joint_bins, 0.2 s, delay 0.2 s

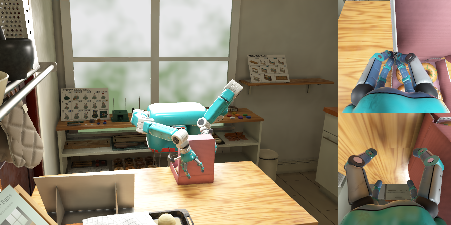R joints 103 24 -84 42 122 -77 -100, 612 -23 126, -1 38 -92, -72 64 27, 98, tips 0 -56 124, 56 0 123, 0 56 123, -56 0 123. L joints 141 40 -125 127 -123 59 85, 499 112 165, 79 3 -61, 46 -69 56, 4, tips 0 7 123, 10 0 124, 0 -10 123, -8 0 124. Torso joints 313. Base. Camera 2160 -434 891, -95 17 -27, 17 99 2

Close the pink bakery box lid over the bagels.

128 131 128 135 127 130 132 198 128 128 128 128 128 128 128 128 128 128 128 128 128 128 128 128 128 128 128 31 128 132 128 132 128 128 128 125 128 124 128 128 128 128 128 128
